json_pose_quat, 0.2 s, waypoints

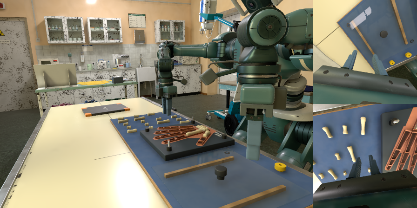R 413 -172 803, 0 1 -100, -9 100 1, 24. L 488 384 868, 0 0 -100, -72 -69 0, 46. Base. Camera 783 657 1034, -35 -91 -21, -93 37 -4
{"right": {"position": [0.413, -0.172, 0.803], "rotation": [0.002, -0.044, 0.999, 0.004], "gripper": 0.024}, "left": {"position": [0.488, 0.384, 0.868], "rotation": [0.001, 0.920, -0.391, 0.002], "gripper": 0.046}, "base": [0.000, 0.000, 0.000]}

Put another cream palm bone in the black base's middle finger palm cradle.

{"right": {"position": [0.415, -0.207, 0.788], "rotation": [0.003, -0.038, 0.999, 0.001]}, "left": {"position": [0.488, 0.384, 0.869]}}
